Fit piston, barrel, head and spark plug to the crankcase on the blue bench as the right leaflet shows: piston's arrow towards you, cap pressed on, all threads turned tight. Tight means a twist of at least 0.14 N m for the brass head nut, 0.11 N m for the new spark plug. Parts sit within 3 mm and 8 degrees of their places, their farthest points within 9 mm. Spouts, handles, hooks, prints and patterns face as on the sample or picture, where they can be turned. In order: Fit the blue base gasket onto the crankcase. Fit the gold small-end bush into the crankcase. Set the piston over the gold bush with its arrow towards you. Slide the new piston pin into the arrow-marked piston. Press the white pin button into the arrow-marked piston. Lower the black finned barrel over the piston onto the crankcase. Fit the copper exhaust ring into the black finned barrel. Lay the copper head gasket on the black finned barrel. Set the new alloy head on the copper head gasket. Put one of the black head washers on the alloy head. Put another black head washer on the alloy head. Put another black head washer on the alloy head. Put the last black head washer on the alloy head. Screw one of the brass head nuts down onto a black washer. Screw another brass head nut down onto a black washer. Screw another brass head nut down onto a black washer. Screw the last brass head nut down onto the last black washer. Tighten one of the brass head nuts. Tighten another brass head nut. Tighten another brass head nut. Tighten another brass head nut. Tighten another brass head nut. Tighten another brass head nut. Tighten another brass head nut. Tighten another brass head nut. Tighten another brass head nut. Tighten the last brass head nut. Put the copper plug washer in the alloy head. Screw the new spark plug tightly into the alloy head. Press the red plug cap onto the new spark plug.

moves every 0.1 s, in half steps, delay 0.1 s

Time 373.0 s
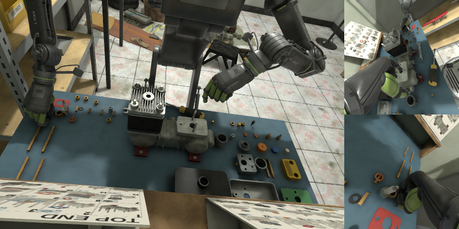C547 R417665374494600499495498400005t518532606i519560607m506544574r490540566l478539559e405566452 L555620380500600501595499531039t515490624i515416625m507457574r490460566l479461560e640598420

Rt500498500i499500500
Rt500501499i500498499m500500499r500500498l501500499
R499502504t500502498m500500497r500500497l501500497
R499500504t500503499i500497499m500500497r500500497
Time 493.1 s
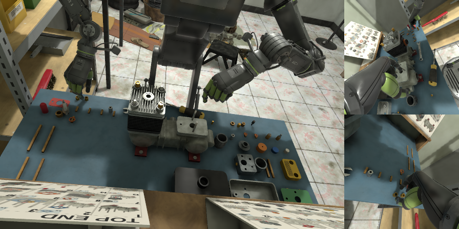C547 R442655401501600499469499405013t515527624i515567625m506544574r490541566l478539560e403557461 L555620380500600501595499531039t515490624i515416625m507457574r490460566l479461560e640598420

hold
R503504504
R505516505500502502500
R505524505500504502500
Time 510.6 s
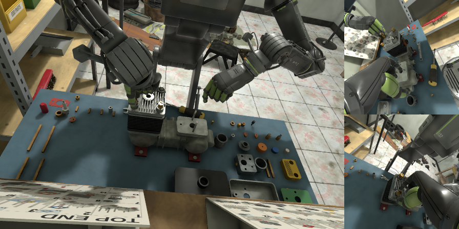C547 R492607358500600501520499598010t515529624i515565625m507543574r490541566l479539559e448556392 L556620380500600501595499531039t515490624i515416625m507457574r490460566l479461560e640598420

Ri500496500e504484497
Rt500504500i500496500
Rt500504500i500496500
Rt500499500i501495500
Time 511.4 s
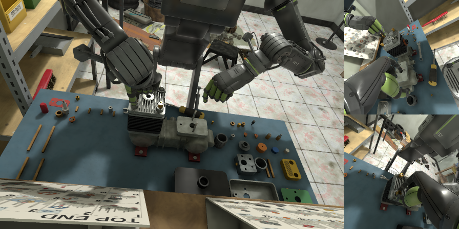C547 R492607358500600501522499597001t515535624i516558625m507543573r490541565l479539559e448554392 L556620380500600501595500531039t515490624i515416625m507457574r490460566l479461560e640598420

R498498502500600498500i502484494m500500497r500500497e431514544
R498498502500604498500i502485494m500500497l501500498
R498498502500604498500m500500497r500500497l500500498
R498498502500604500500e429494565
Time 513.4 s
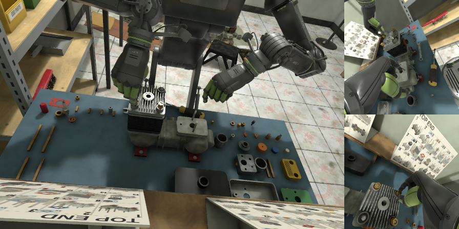C547 R491608358500600499478499402001t515536624i516558625m507544563r490543556l478542551e424559410 L555620380500600501595499531039t515490624i515416625m507457574r490460566l479461560e640597420

Rt503511496i501489496
R504498501502492500500t501503499i501497499
R502498502502456500500t500499500i500501500
R502498502500418500500t500497500i500503500
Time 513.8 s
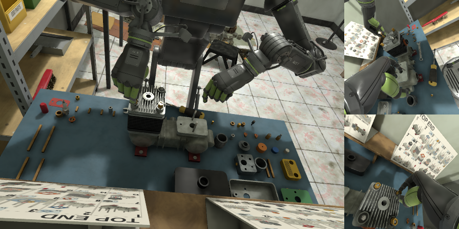C547 R492608358500600500485500401002t515535624i516559625m507544563r490543556l478542551e422559413 L555620380500600501595499531039t515490624i515416625m507457574r490460566l479461560e640597420

R500498502498406500500t500496500i499504500e458486555
R498498502500410500500e469476541
R498496502500416500500m500500501r500500501l500500501
R500496500500420498500t500499500i500501500m500500504r500500503l500498504
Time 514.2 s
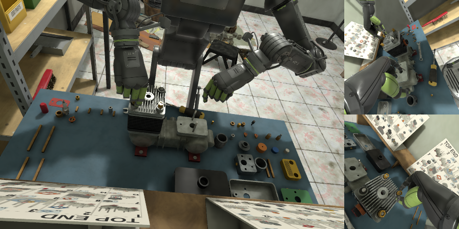C547 R492608358499600501550501414008t515531624i515563625m507544563r490543556l478542551e415555421 L555620381500600501595499531039t515490624i515416625m507457574r490460566l479461560e640597420

R500496500500422498500t500499500m500499504r500499504l501497504
R500498500498420500500m499499507r500498507l500499503
R502498502498418500500r500500504l501498503e520502469
R502498502500416500500m500501504r500500503l501498503
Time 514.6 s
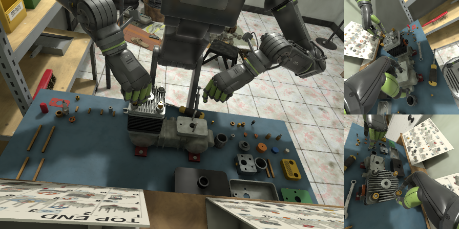C547 R492608358500600500590500457009t514530624i515564625m506543569r490541562l478540555e417556419 L555620380500600501595499531039t515490624i515416625m507457574r490460566l479461560e640597420

R502496502500406500500t501499501m500500502r500500502l501499503
R503498504500396500500m500500502
R503498504500394500500m500500502r500500502e566508430
R503498504500394500500r500499501l500501501
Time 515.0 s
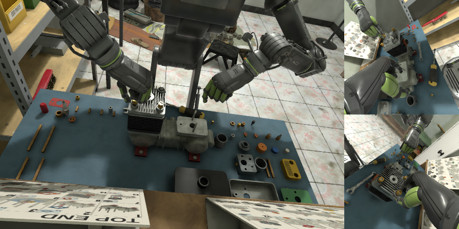C547 R492607358500600500598500518010t515529625i515564625m506543572r490541564l479538558e424558410 L555620380500600501595499531039t515490624i515416625m507457574r490460566l479461560e640597420

R502498502500394500500m500500501r500499501e579492434
R502498502498394502500
R501496504498394502500l500500501e579484448
R501496504500406502500e566466463
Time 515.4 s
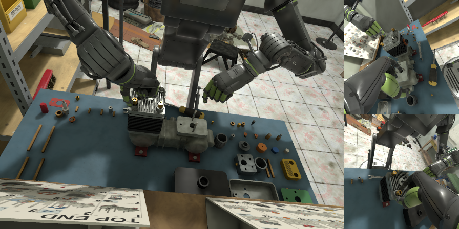C547 R492607358501600500547499588010t515529625i515564625m506543574r490540566l479539559e444557394 L556620380500600501595499531039t515490624i515416625m507457574r490460566l479461560e640597420

R498498502498448502500
R498498500498484502500
hold
hold
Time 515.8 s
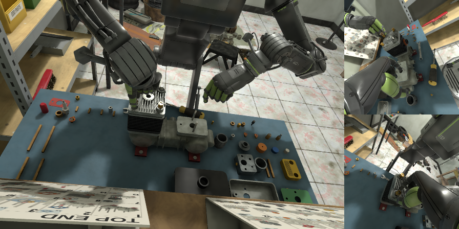C547 R492607358501600500515500599010t515529625i515564625m506543574r490540566l479539560e449553392 L556620380500600501595500531039t515490624i515416625m507457574r490460566l479461560e640598420

hold
Rt500504500i500498500
Rt500506500i500496500e502488500
Rt499506500i500495500
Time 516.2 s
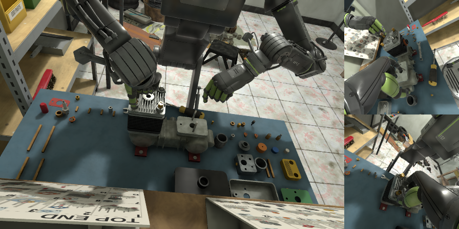C547 R492607358501600500515500599006t515532625i516562625m506543574r490540566l479539560e449552391 L556620380500600501595500531039t515490624i515416625m507457574r490460566l479461560e640597420

Rt499506500i500495500e502486500
Rt500506500i500499500
Rt501505498i501496499
Rt502511495i502489496m500500498r500501498l500500498
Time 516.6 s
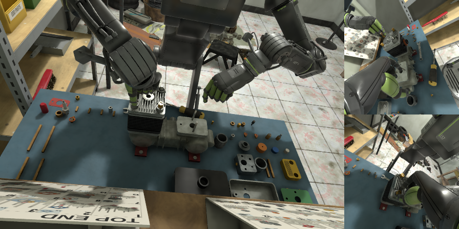C547 R492607358501600500515500599001t515535626i515560626m506543574r490540566l479539560e449551391 L556620380500600501595499531039t515490624i515416625m507457574r490460566l479461560e640597420

R499500504500508500500t502517493i503483493m500500497r500500497l501500497
R499498504500544500500m500500497r500500497e474502511
R498498502500584500500t502517494m500500497r500500497l501501497
R498498502500602500500m500500497r500500497
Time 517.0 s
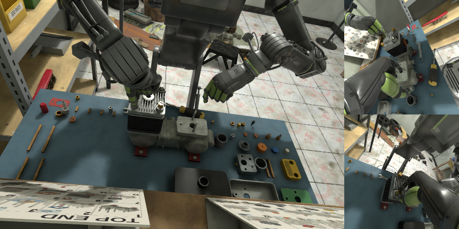C547 R492607358500600500546500589000t515536624i516558625m506543570r490540562l479539556e443552395 L556620380500600501595500531039t515490624i515416625m507457574r490460566l479461560e640597420

R498498502500604498500i502485495m500500497r500500497l500500498
R498498502500606498500m500500497r500500497l500500498e424502560
R499498504500606500500
R499498504498606500500t504517494m500500497r500501497l500501498e434488566
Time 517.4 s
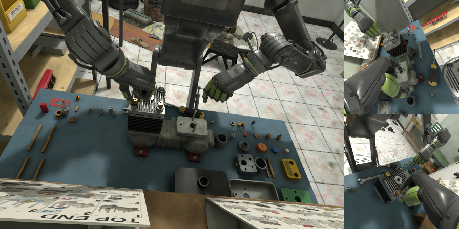C547 R492607358500600500596500529000t513536624i516558625m507544567r491540559l479540554e426552407 L555620380500600501595499531039t515490624i515416625m507457574r490460566l479461560e640597420

R500498502498604498500
R501498504500592498500
R501498504500580500500m500501498r499501499l500501499e476474535
R501498504498576500500
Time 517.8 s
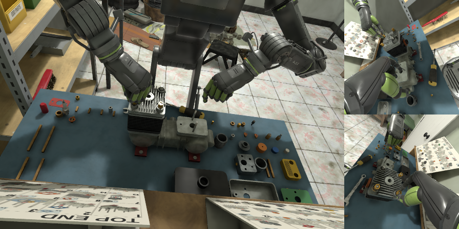C547 R492607358500600501594500467000t514536624i516559625m507544565r491541557l479541552e418550417 L555620380500600501595499531039t515490624i515416625m507457574r490460566l479461560e640597420

R501498504498572500500
R503500504500568500500r500502499e495494507
R503500506500568502500e501520496
R503500504500576502500e504544487
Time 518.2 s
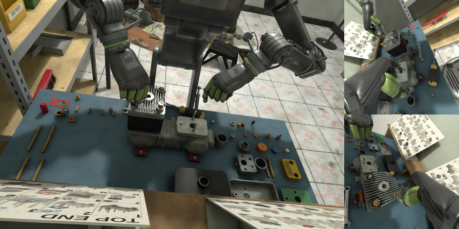C547 R491608358500600501563500423000t514536624i516559625m507545563r490543556l478542551e416546421 L555620380500600501595499531039t515490624i515416625m507457574r490460566l479461560e640598420

R503500504498586500500e517544474 Le500502500
R503498504498594502500
R502500502500600502500t506517494i503484494
R502498502498574502500
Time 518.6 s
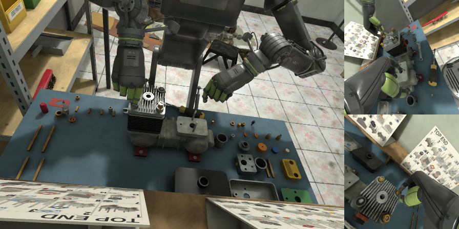C547 R491608358501600500492500400000t514536624i516559625m507545563r490543556l478542551e421554412 L555620381500600501595499531039t515490624i515416625m507457574r490460566l479461560e640597420

R502498502498532502500
hold
hold
Rt504515495i502486495
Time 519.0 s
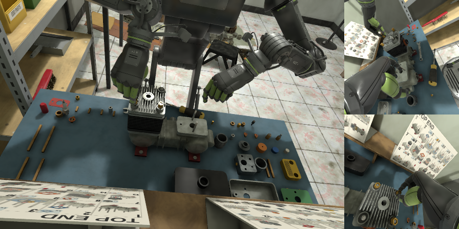C547 R491608358500600500478500402000t515536624i516559625m507545563r490543556l478542551e424554410 L555620380500600501595499531039t515490624i515416625m507457574r490460566l479461560e640597420

R504498501500492502500t501507498i500494498
R504498501500456500500t500499500i500501500
R502500502500418500500t500498500i500503500e457492553
R500498502500406500500t501496500i500504500e459482553
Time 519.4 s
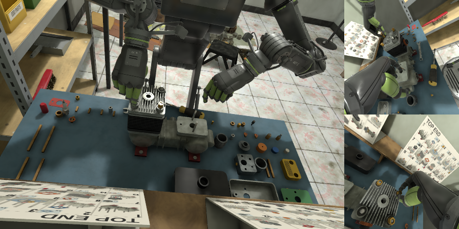C547 R492608358500600500510500401004t515534625i516561626m507545563r490543556l478542551e419554415 L556620380500600501595500531039t515490624i515416625m507457574r490460566l479461560e640597420

R498498502500408500500t500494500i499505500m500499503r500499502l500499502e475464538 Le500500500
R498498500500416500500i499503500m500500504r500498506l500499503e486456523
R500494498498424498500t500498500m500498505r500499504
R500496500500430498500i500499500m500499506r500497504l501498503
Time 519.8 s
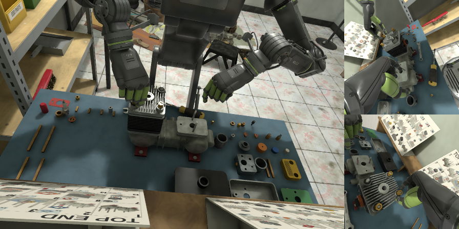C547 R492608358500600500568501426011t515529624i515565626m507544567r490542560l478540554e416547421 L555620380500600501595499531039t515490624i515416625m507457574r490460566l479461560e640597420

R500498500500430500500r500498504l501498503e509502486
R502496502498426500500m499501504l501499503
R502496502498422500500m499500502r500500502
R503498504500414500500m500500502r500500502l500500502e530520457
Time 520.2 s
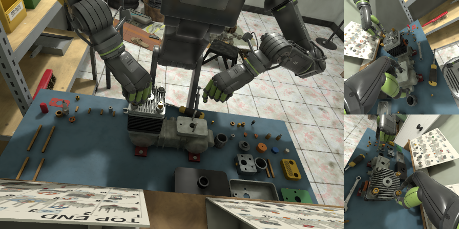C547 R492607358500600500596500473010t515529624i515565626m506543573r490540564l479539558e418549417 L555620380500600501595499531039t515490624i515416625m507457574r490460566l479461560e640597420

R503498504500402500500
R502498502500396500500m500501501r500501501e556510434
R502500502500394500500
R503498504500394500500
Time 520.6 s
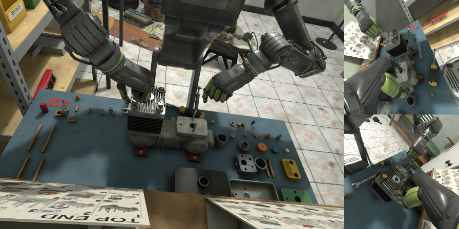C547 R492607358501600500593500538010t515529624i515564626m506543574r490540566l479539559e426552407 L555620380500600501595499531039t515490624i515416625m507457574r490460566l479461560e640597420

R503498504500394502500e581500437
R503496504498396502500
R500496502498398502500
R498498502500430502500
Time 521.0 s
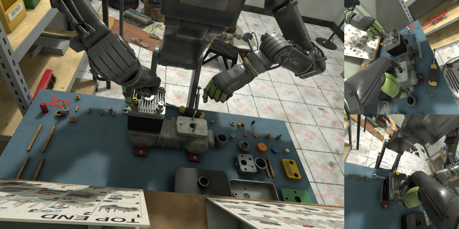C547 R492607358502600500530499596010t515529624i515564626m506544574r490540566l479539559e446552393 L556620380500600501595499531039t515490624i515416625m507457574r490460566l479461560e640598420

R498500502500472502500
hold
R498498502
hold
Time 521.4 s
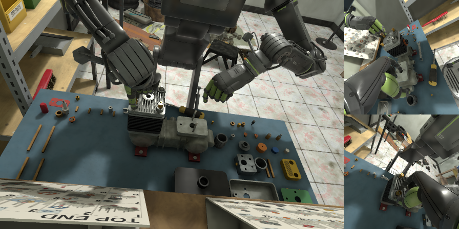C547 R492607358501600501518499598010t515529624i515564626m506544574r490540566l479539559e449552392 L555620380500600501595499531039t515490624i515416625m507457574r490460566l479461560e640598420

R500498502
Rt500505500i500494500
hold
Rt500505500i501493500
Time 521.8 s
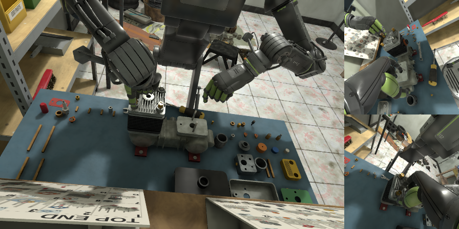C547 R492607358501600500518499598006t515532625i515561626m506544574r490540566l479539559e449552392 L556620380500600501595499531039t515490624i515416625m507457574r490460566l479461560e640598420

Rt500505500i501497500
Rt500501500i500497499
Rt501506498i501491497
Rt501512496i502485495m500500497r500500497l501501498
Rt502517494i504481493
R500498502500516500500m500500497r500500497l501500497e494492501
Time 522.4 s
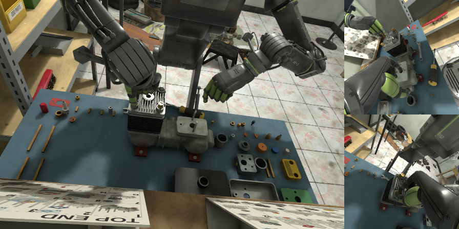C547 R492607358501600500518499598001t515535624i516558626m506544573r490540565l479539558e449552392 L556620380500600501595499531039t515490624i515416625m507457574r490460566l479461560e640598420

R498498502500556500500m500500497r500500497l500500498
R496498503498590500500t502516494m500500497l500500498
R496498503498604500500t503516494m500500497r500500497l500500498e427504545
R496498503500606498500
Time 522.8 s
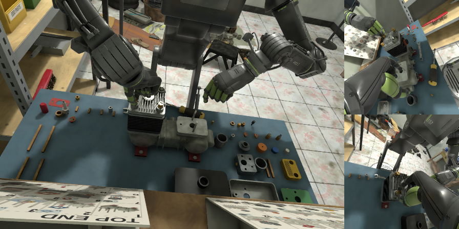C547 R492607358500600500560500580000t513536624i520557626m506544568r490540561l479539555e437552398 L556620380500600501595500531039t515490624i515416625m507457574r490460566l479461560e640597420

R498498502500606498500t507516494m500500497r500501497l500501498e425496562
R498498502500606500500
R498498502500606500500t508516494m500500497r499501498l500501498
R499498504500602498500e451478561
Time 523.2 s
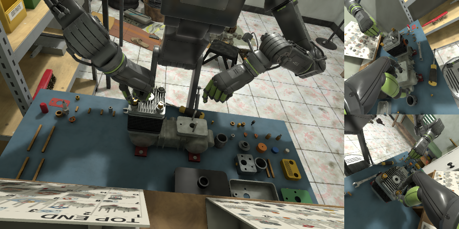C547 R492608358499600500599501513000t513536624i520557626m506544565r490541558l479540553e422551412 L556620380500600501595499531039t515490624i515416625m507457574r490460566l479461560e640598420

R499498504498588498500
R499498504498578500500t507516494i499482492m500501499r500501499l500501499e476468535
R501498506500572500500
R501498506500568498500
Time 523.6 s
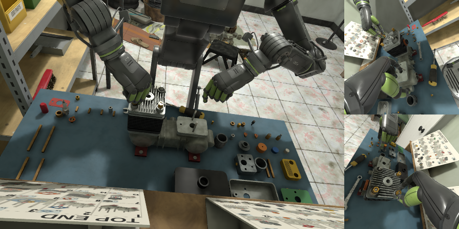C547 R492608358499600500587501450001t516536624i516558626m506545563r490542557l478541551e416544419 L555620380500600501595499531039t515490624i515416625m507457574r490460566l479461560e640597420

R501498506500566498500i503483493r500501499
R504498507500568500500e500518498
R503500506500578502500e504546487
R503498506500586500500e515544473
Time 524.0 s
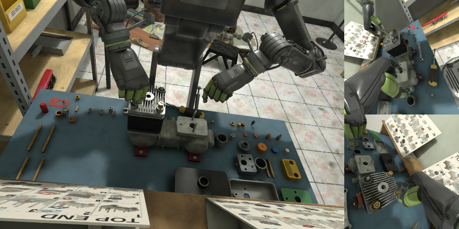C547 R491608358500600500557500418001t517536624i516558626m506545563r490543556l478542551e416545421 L555620380500600501595499531039t515490624i515416625m507457574r490460566l479461560e640597420

R505498505500594500500
R505498503498598500500t502515495
R505498503498570500500
hold
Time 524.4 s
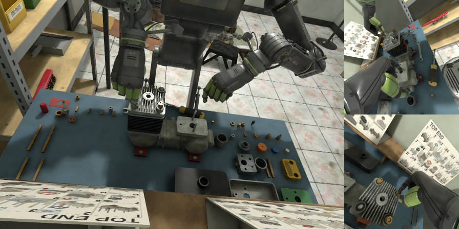C547 R491608358500600499485500401001t517536624i516558626m506545563r490543556l478542551e424552410 L555620380500600501595499531039t515490624i515416625m507457574r490460566l479461560e640597420

R505498503500506502500
hold
hold
Rt502513496i502485495
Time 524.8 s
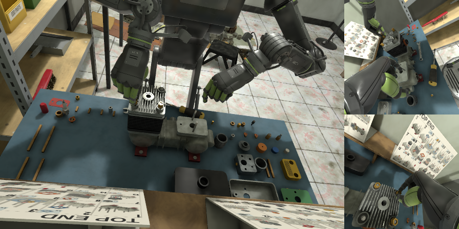C547 R491608358500600499478499402001t517536624i516558625m506545563r490543556l478542551e424552409 L555620380500600501595499531039t515490624i515416625m507457574r490460566l479461560e640597420

R504498501500494500500t501506498i501494498
R504498501500458500500t500499500i500501500
R502498502502420500500t500497500i499503500e457494551
R501498504500406500500t500496500i499504500
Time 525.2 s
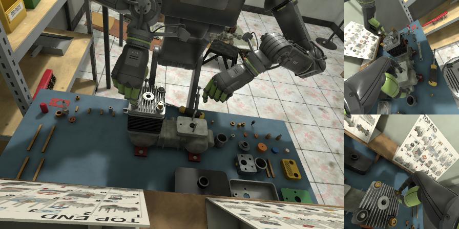C547 R491608358500600500491500400003t517534624i516559626m506545563r490543556l478542551e422552412 L555620380500600501595499531039t515490624i515416625m507457574r490460566l479461560e640597420

R500498502500408498500t500496500i500503500e472478542 Le500498498
R500498502500416498500t500498500e485462525
R500494500498426498500i500502500m500500501r500500501l500500501
R500494500498432500500t499500500m500498504r500498504l500499504
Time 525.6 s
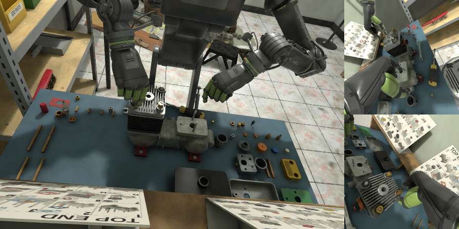C547 R492608358500600500561501421009t517530624i515563626m506545563r490543556l478542551e416546421 L555620380500600501595499531039t515490624i515416625m507457574r490460566l479461560e640597420

R500498500500432500500t499499500m500499503r500499503l500499503
R502498500500430500500m500499507r500498506l501498505
R502498502500428500500t499499500r500499505l500500503
R503498504500418500500m500500503r500500504l500500503e527518462
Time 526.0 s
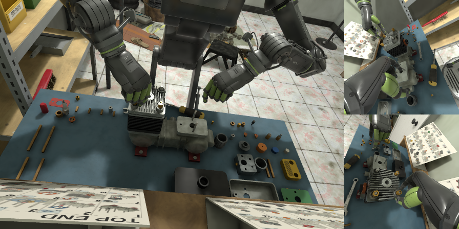C547 R492608358500600500590500456010t516530624i515565626m506543567r490541560l478540555e417548419 L555620380500600501595499531039t515490624i515416625m507457574r490460566l479461560e640597420

R503498504500406500500m500500502r500500502
R504496501500400500500m500500502r500500502l501500501e551512439
R504498501500400500500l501500501
R502498502500400500500m500500502
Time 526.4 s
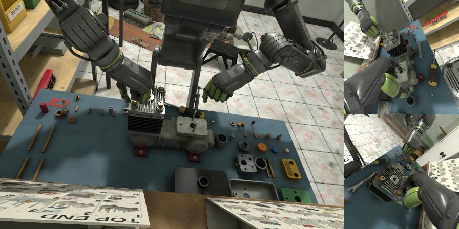C547 R492608358500600500598500522010t515529624i515565626m506543572r490540565l478540558e425551408 L555620380500600501595499531039t515490624i515416625m507457574r490460566l479461560e640597420

R501498504500400500500m500501502r500500501l500499501e575502438
R501498504498400500500
R501498504498406502500
R501498504500442502500
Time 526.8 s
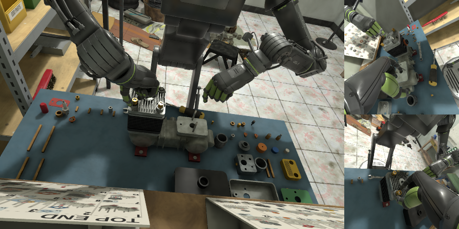C547 R492608358502600500548499587010t515529624i515565626m506544574r490540566l478539559e444553394 L555620380500600501595499531039t515490624i515416625m507457574r490460566l479461560e640597420

R500498502500480502500
hold
hold
R498498502
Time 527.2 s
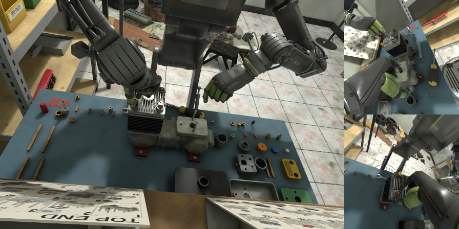C547 R492608358501600501533499594010t515529624i515565626m506544574r490540566l478539559e446553393 L556620380500600501595499531039t515490624i515416625m507457574r490460566l479461560e640597420

hold
hold
R498498502
hold
hold
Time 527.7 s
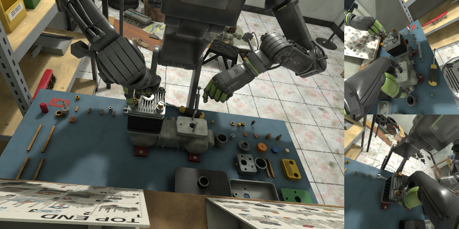C547 R492608358500600501533499594010t515529624i515565626m506544574r490540566l478539559e446553393 L556620380500600501595499531039t515490624i515416625m507457574r490460566l479461560e640597420

hold
Rt500504500i501493499
hold
Rt500504500i501494500
Rt500503500i500501500
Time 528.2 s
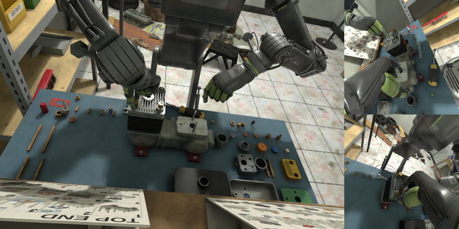C547 R492608358500600501533499594004t515533624i516560626m506544574r490540566l478539559e446553393 L556620380500600501595499531039t515490624i515416625m507457574r490460566l479461560e640597420

Rt500503500
Rt499500500i500497499
Rt500506498i501490498m500500499r500500499
R501498504498506500500t501512496i502485495m500500497r500500497l501500497
R500498502498542500500t502515494i503482493e474496513
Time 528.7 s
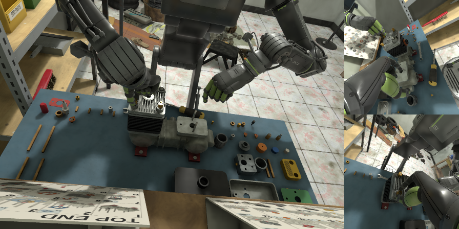C547 R492608358500600500533499594002t515535624i516558626m506544574r490540566l478539559e446553393 L556620380500600501595499531039t515490624i515416625m507457574r490460566l479461560e640597420

R500498502500580500500m500500497r500500497
R498496500500596498500t502516495m500500497r500500497l501501498e432500546
R498496500500600498500i502484494m500500497r500500497l501501498
R498496500500600500500m500500497r500500497l500500498
